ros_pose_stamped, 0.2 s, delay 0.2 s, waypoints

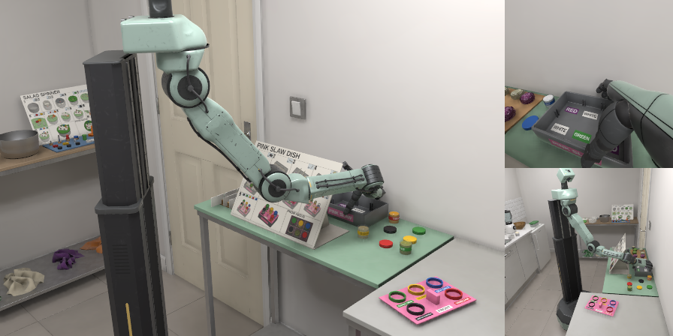R 603 391 68, -44 43 -79, 69 72 1, 115, tips -1 -1 147, 27 156 126, 5 155 127, -14 157 122. Base. Camera 312 -1555 891, -3 94 -33, 100 2 -4
pose: {position: {x: 0.6030, y: 0.3907, z: 0.0675}, orientation: {x: -0.350, y: -0.879, z: -0.124, w: 0.300}}
gripper: {position: 0.1152}
thumb: {thumb_x: -0.0013, thumb_y: -0.0005, thumb_z: 0.1472}
index: {index_x: 0.0273, index_y: 0.1556, index_z: 0.1256}
middle: {middle_x: 0.0053, middle_y: 0.1552, middle_z: 0.1267}
ring: {ring_x: -0.0142, ring_y: 0.1569, ring_z: 0.1217}
base: {forward: 0.0000, left: 0.0000, turn_left: 0.000}

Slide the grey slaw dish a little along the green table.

pose: {position: {x: 0.6088, y: 0.3913, z: 0.0809}, orientation: {x: -0.349, y: -0.878, z: -0.121, w: 0.303}}
thumb: {thumb_x: -0.0009, thumb_y: -0.0047, thumb_z: 0.1465}
index: {index_x: 0.0272, index_y: 0.1557, index_z: 0.1260}
middle: {middle_x: 0.0055, middle_y: 0.1555, middle_z: 0.1268}
ring: {ring_x: -0.0147, ring_y: 0.1568, ring_z: 0.1217}
base: {forward: 0.0001, left: 0.0000, turn_left: 0.000}
